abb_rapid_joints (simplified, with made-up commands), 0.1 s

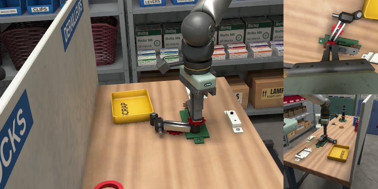R joints 44 53 68 110 -58 61 -145, 520 38 62, 0 -1 -100, 28 -96 1, 6. Torso joints 495. Camera 662 825 529, 0 -89 -46, -100 4 -6
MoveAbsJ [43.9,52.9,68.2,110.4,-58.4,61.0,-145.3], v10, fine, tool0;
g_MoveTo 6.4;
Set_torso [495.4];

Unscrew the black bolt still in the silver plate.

MoveAbsJ [45.0,55.6,71.1,110.2,-60.6,63.8,-158.9], v150, fine, tool0;
g_MoveTo 21.4;
